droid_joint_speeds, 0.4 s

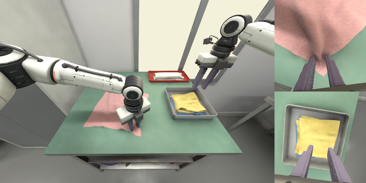R joints 99 50 -85 81 94 -103 32, 522 -325 149, 0 0 -100, 0 -100 0, 38. L joints 100 15 -106 107 95 -74 122, 370 13 13, 1 0 -100, 52 -85 0, 26. Torso joints 301. Base. Head 0 43. Camera 153 0 456, 73 0 -68, 0 -100 0

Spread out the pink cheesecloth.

[0.00, 0.00, 0.00, 0.00, 0.00, 0.00, 0.00, 0.70, 0.00, -0.01, 0.00, 0.02, 0.00, 0.00, 0.02, 0.66, 0.000, 0.000, 0.000, 0.000, 0.00, 0.00]
